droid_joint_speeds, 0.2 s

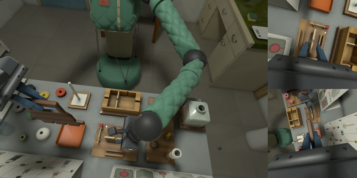R joints 110 26 -93 68 -59 84 -44, 941 -57 1128, 2 42 -91, 100 -4 0, 14. L joints 75 31 -59 74 -89 92 -52, 954 151 873, -1 -43 -90, -100 3 0, 28. Torso joints 495. Base. Camera 1087 186 1485, -52 1 -86, -7 100 5

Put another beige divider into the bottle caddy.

[0.00, 0.00, 0.00, 0.00, 0.00, 0.00, 0.00, 1.00, -0.07, -0.03, -0.04, 0.01, -0.06, -0.09, -0.05, 0.74, 0.001, 0.000, 0.000, 0.00]
